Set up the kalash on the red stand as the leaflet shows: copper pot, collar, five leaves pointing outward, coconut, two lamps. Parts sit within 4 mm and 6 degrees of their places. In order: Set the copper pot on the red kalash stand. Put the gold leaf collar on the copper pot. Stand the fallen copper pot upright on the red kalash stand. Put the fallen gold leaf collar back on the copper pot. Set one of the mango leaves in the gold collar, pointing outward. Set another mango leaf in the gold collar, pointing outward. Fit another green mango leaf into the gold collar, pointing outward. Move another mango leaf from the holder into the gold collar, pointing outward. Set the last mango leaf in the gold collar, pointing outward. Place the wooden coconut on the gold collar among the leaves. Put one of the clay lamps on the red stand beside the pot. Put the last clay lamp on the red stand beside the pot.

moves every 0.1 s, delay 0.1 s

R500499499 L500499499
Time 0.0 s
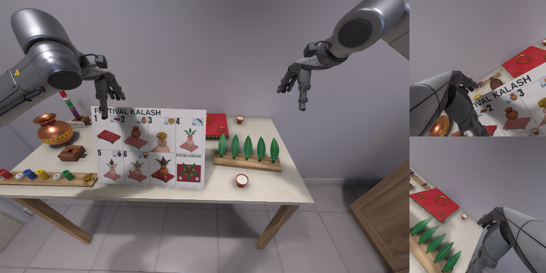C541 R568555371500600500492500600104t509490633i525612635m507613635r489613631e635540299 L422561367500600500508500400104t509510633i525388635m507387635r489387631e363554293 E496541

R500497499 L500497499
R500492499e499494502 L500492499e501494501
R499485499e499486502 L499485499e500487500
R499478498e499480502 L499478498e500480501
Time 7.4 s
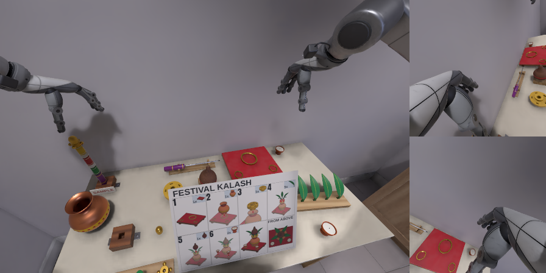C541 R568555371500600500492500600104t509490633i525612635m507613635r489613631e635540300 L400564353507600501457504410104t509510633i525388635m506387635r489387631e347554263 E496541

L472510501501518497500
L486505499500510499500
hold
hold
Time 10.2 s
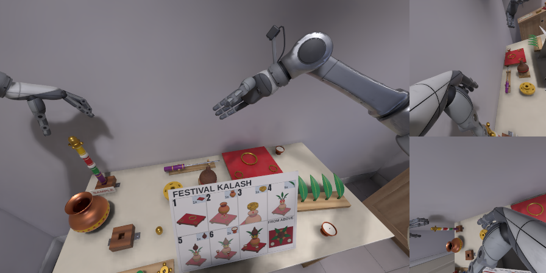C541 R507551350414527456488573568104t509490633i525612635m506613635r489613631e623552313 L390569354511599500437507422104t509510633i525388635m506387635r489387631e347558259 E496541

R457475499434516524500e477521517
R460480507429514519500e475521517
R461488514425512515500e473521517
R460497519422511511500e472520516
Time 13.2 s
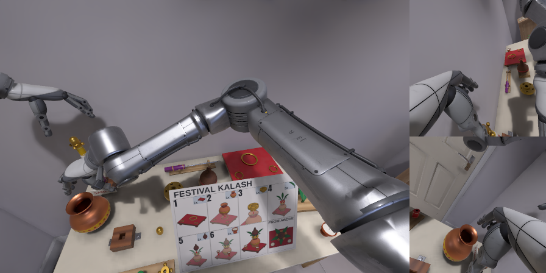C541 R407610318487599504401487496104t509490633i525612635m506613635r489613631e523543335 L390570354511599500437507422104t509510633i525388635m506387635r489387631e347558259 E496541

hold
hold
Re500508500
Re501519501
R500499499e501522500
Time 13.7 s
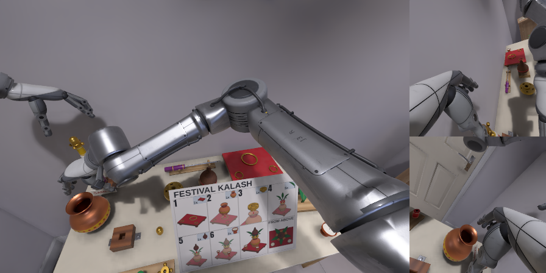C541 R407610318487599504401487496104t509490633i525612635m506613635r489613631e524544335 L390569354511599500437507422104t509510633i525388635m506387635r489387631e347558259 E496541

R490501498500502498500e488515495
R477506497499505496500e470506488
R462512496498508493500e453501478
R453515497497509492500e439498468
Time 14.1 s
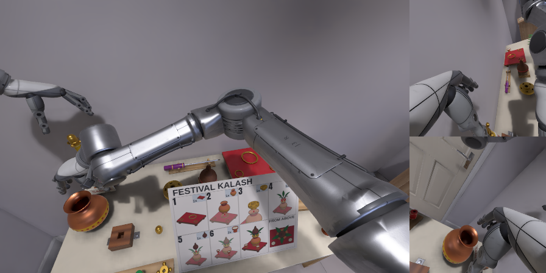C541 R402609318490599503400490499104t509490633i525612635m506613635r489613631e518548333 L390567353511599500437507422104t509510633i525388635m506387635r489387631e347557259 E496541

R465522497498507494500e453508472
R484523499500504498500e478521484
R497516500e491521493
R501505501e498509497
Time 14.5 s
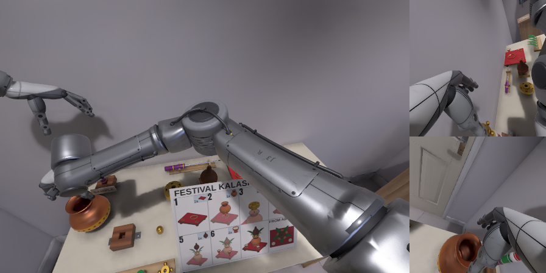C541 R388619317500600500400500509104t509490633i525612635m506613635r489613631e502552323 L391569354511599500437507422104t509510633i525388635m506387635r489387631e348558260 E496541

Re498504498
R501500498500500500500
hold
hold
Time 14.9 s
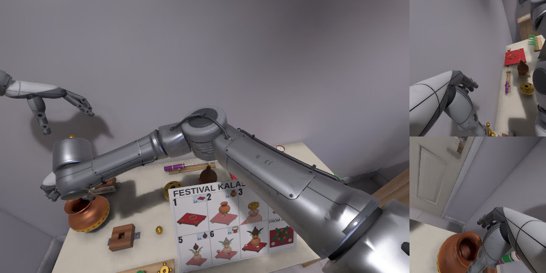C541 R388621317500600500400500509104t509490633i525612635m506613635r489613631e501554323 L390568354511599500437507422104t509510633i525388635m506387635r489387631e347557259 E496541

hold
hold
hold
R502499500
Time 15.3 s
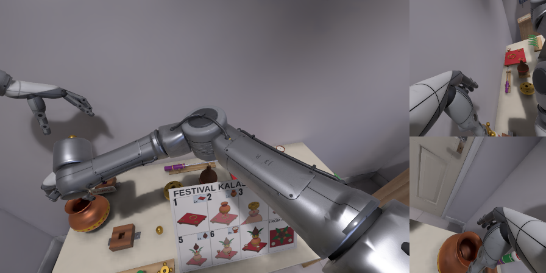C541 R388621317500600500400500509104t509490633i525612635m506613635r489613631e501554323 L391568354511599500437507422104t509510633i525388635m506387635r489387631e347558259 E496541

hold
hold
hold
R501510497t500502501i500497501m500497500r500497500e494503496
R501522497t501506501i500494501m500494500r500494500e495512495
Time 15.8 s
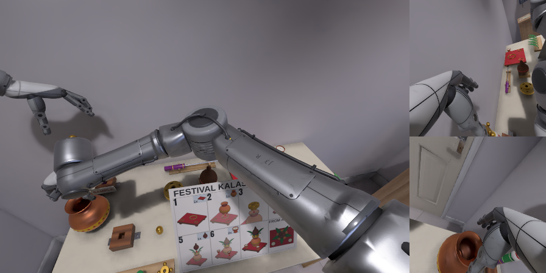C541 R388621318500600500400500509104t509490633i525612635m506613635r489613631e501554323 L391568354511599500437507422104t509510633i525388635m506387635r489387631e348558259 E496541

R501525497501500500500t501509500i500491500m500491500r500491500e494514494
R502522499t502510500i500490499m500490500r500490500e496512495
R501512499500500500500t502510500i500491499m500489500r500489500
Rt502510500i500491500m500489500r500489500
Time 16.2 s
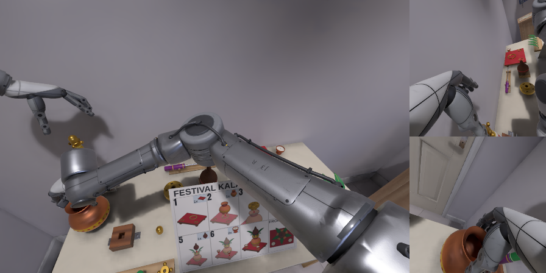C541 R388631317500600501400500509087t510499634i525602635m506604635r489604631e500559321 L390568354511599500437507422104t509510633i525388635m506387635r489387631e348557259 E496541

Rt501505500m500495500r500495500
R502499499t500499500i500494500m500495500r500495500
Rt500509500i500494500m500498500r500495500
Rt502529497i499486499m500493499
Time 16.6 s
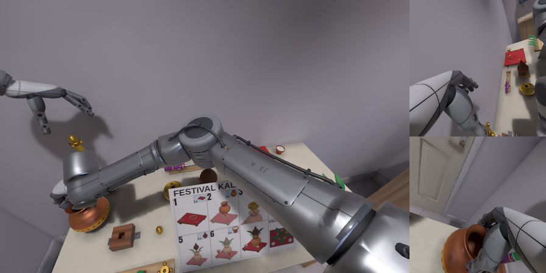C541 R388632317500600500400500509072t511506634i525594635m506594635r489594631e499559321 L391568354511599500437507422104t509510633i525388635m506387635r489387631e348557259 E496541

Rt504547491i498477498m500489498
Rt504545489i498474497m500489498
R501495499t504545487i498468494m500484497r500492499
R501484499t502539488i497467494r500490499
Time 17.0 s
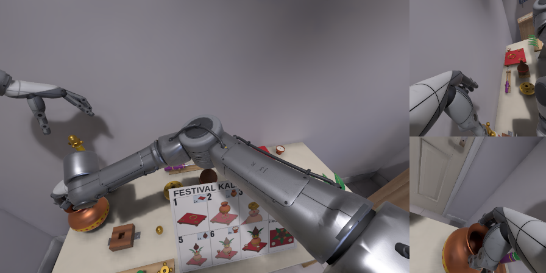C541 R388632317500600500400500509056t513519633i525592635m506589634r488591631e500559321 L391568354511599500437507422104t509510633i525388635m506387635r489387631e348557259 E496541

R502471499t502538489e497474502
R503460499t502539489i497471495r501491499e498461503
R506456501t502540489i497472496r501491499e503464505
R520465510500499500500t502540489e518476513
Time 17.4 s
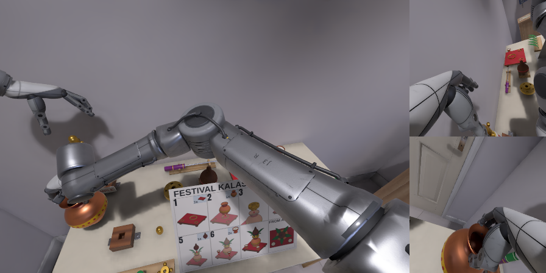C541 R388622317500600500400500509054t513518632i526589634m506588634r488588631e500550322 L391569353511599500437507422104t509510633i525388635m506387635r489387631e348558259 E496541

R537477520t502540489e534483521
R549487527t501540489e543488524
R554494529t501540489e548494523
R555495530t501540489e549495520
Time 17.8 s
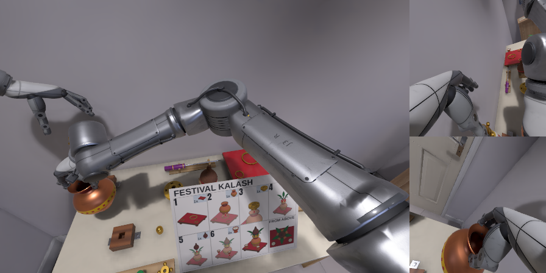C541 R401612325500600501400499508054t513517632i526589634m506587634r488587631e514541331 L391568354511599500437507422104t509510633i525388635m506387635r489387631e348558259 E496541

R555496529t501540489e550501517
R555496530t501540489e552501514
R555496530500499499500t501540489e550497510
R555496530t500540489r502492499e548491506
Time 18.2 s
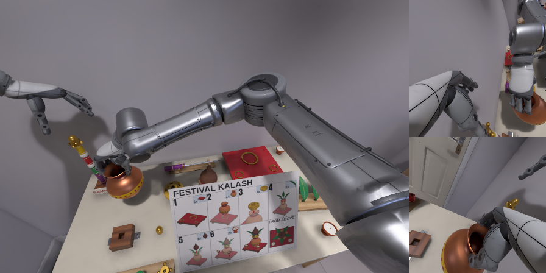C541 R424611338499600501400499509054t513517632i526588634m506587634r488587631e537541339 L390569353511599500437507422104t509510633i525388635m506387635r489387631e347558259 E496541

R555497530t500540489e546491503
R555496530t500540489e544492501
R555496530t500540489e545492498
R555496530t500541489e542494496
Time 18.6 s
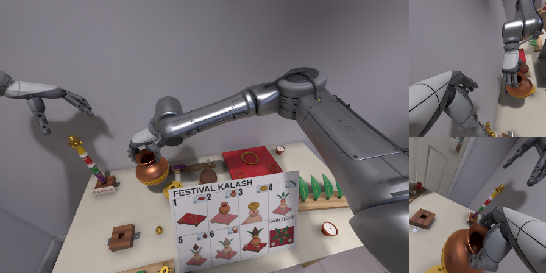C541 R447610351500600501400499508054t513517632i526588634m506587634r489587631e558538340 L390569353511599500437507422104t509510633i525388635m506387635r489387631e347558259 E496541

R555496530t499540489e540495494
R555495530t499540489e538498493
R556496530500499500500t499540489e537502492
R556497528t499540489e535504491
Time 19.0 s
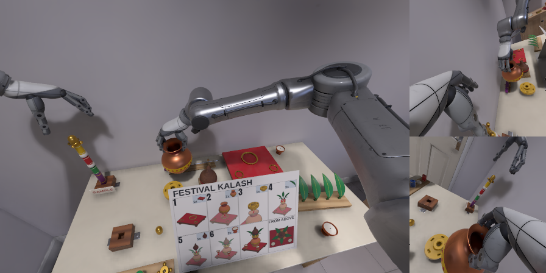C541 R470608365500600501400500508054t513517632i526588634m506587634r489587631e577535338 L390568353511599500437507422104t509510633i525388635m506387635r489387631e347557259 E496541

R557498526t499540489e533506490
R558498525t499540489m501487498e532508489
R559499523t498540489e529508489
R560500519t498540489e528506488
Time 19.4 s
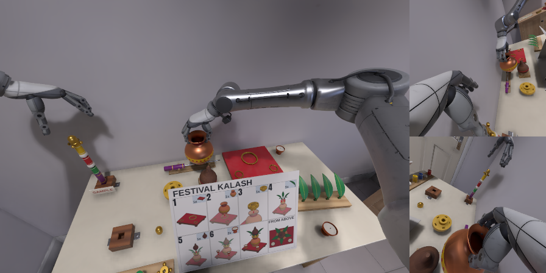C541 R493607377499600501400499507054t513517632i526588634m506587634r489587631e593537333 L390568353511599500437507422104t509510633i525388635m506387635r489387631e347558259 E496541

R560502516500499499500t498541489e527508487
R561503514t498541489e526508486
R562504512t498540489e525507485
R562504510t498540489e523508486
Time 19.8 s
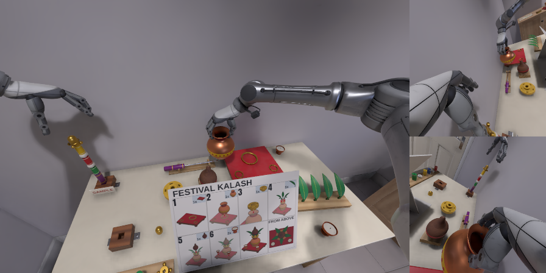C541 R519608384499600501400499506054t513517632i526588634m507587634r489587631e606539326 L390568353511599500437507422104t509510633i525388635m506387635r489387631e347558258 E496541

R561505508t498540489e521509486
R559505507t498540489e517506488
R555505506t497540489e514505489
R540508504t497540489
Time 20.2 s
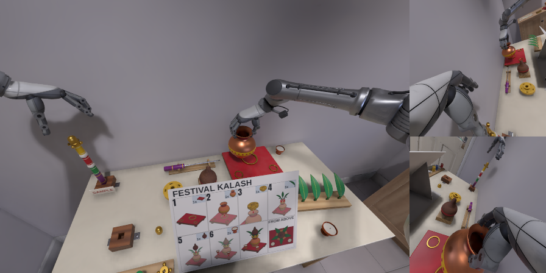C541 R545611389499600501400499506054t513517632i526588634m507587634r489587631e617542319 L390568353511599500437507422104t509510633i525388635m506387635r489387631e346558258 E496541

R524511502t497540489
R510507501t497541489r501492499
Rt497541489
R500498499t497541489
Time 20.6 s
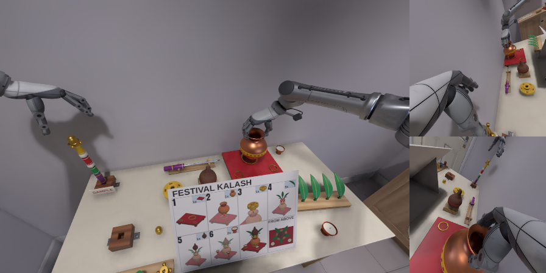C541 R557615391499600500400499506054t513517632i526588634m507587635r489587631e620544316 L390568353511599500437507422104t509510633i525388635m506387635r489387631e346558259 E496541

Rt497541489
Rt497541489
Rt496541489
R499498499t496541489
Rt496541489r502492499
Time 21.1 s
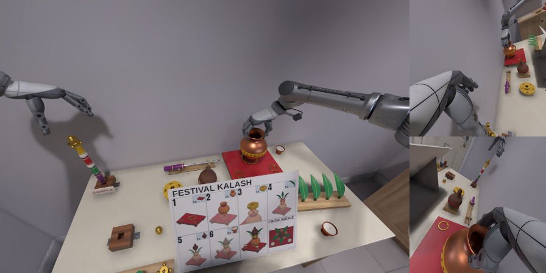C541 R557615391500600501400500506054t513517632i526588634m507587635r489587631e620544316 L390568353511599500437507422104t509510633i525388635m506387635r489387631e346558259 E496541

R499498498t496541489
Rt496541489
Rt496541489
Rt496541489
R502500498500499502500t496541489
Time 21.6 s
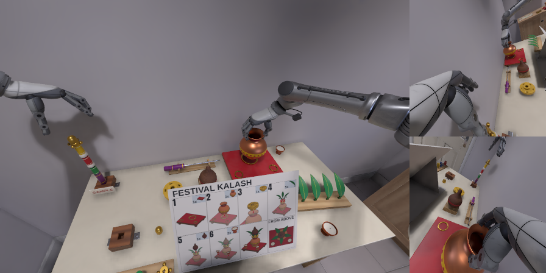C541 R556615390500600501400500506054t513517632i526588634m507587635r490587631e620544316 L390568353511599500437507422104t509510633i525388635m506387635r489387631e346558259 E496541

R503506496500499506500t496541489
R504511496499500507500t495541489
R503513497499500505500t495541489
R501509498t495541489
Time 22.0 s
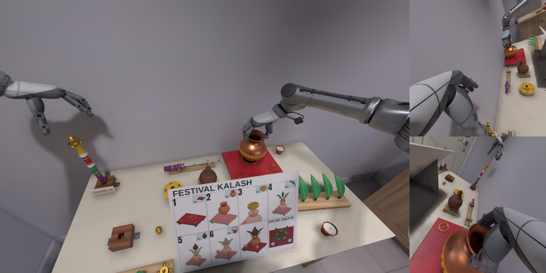C541 R557618390493600500400493505054t513517632i526588634m507587635r490587631e621548315 L390568353511599500437507422104t509510633i525388635m506387635r489387631e346558259 E496541

R500503498t495541489
Rt495541489
Rt495541489
Rt495540489
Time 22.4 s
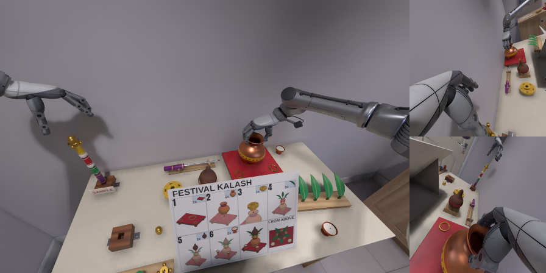C541 R557621389492600499400492505054t513517632i526588634m507587635r490587631e621550315 L390568353511599500437507422104t509510633i525388635m506387635r489387631e346558259 E496541

Rt495540489
R500499500501501501500t495540489
R500501499t496521497i498486499m500493499r501496500
Rt500501500i500500501m500500501r500500501
R501499499t500501500m500501500r500501500
